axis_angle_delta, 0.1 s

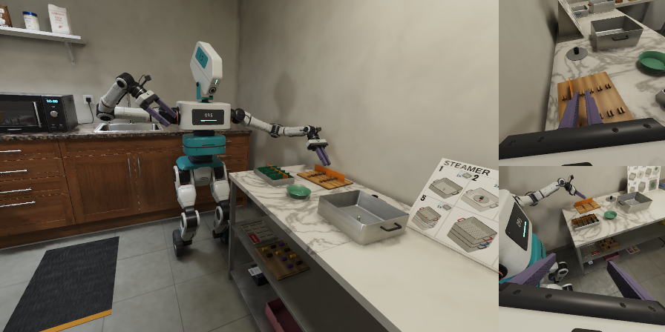R 314 -248 320, 19 73 -66, 89 -41 -20, 128. L 605 584 95, 77 -4 -63, -5 -100 0, 16. Base. Camera 1523 -412 466, -84 44 -31, 45 89 5

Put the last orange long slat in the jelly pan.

right position: 0.0 0.0 0.0
left position: 0.2 2.0 0.0; rotation: 0.11 0.03 0.99 6.0
base: 0.0 0.0 0.0
